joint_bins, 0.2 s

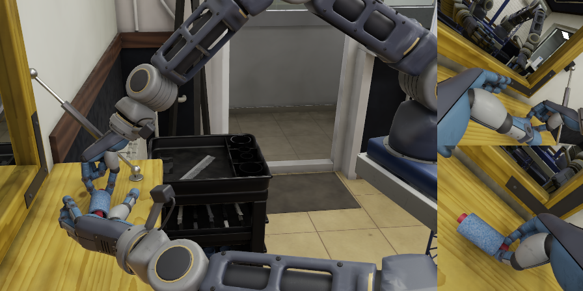R joints 15 52 2 83 53 13 -48, 859 -234 42, 4 21 -98, 98 -19 0, 4, tips 13 29 104, 13 52 105, 5 38 53, -8 36 47. L joints 31 99 82 71 17 22 -21, 865 -88 110, -14 -99 2, -99 14 7, 81, tips 12 10 103, 18 -89 104, 4 -89 105, -11 -90 102. Torso joints 558. Camera 876 500 457, -29 -86 -42, -95 32 0

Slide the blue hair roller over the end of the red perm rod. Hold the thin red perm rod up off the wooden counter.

133 133 136 128 129 121 122 0 128 128 128 128 128 128 128 128 128 128 128 128 128 128 128 128 128 128 128 255 128 128 128 128 128 128 128 128 128 128 128 128 128
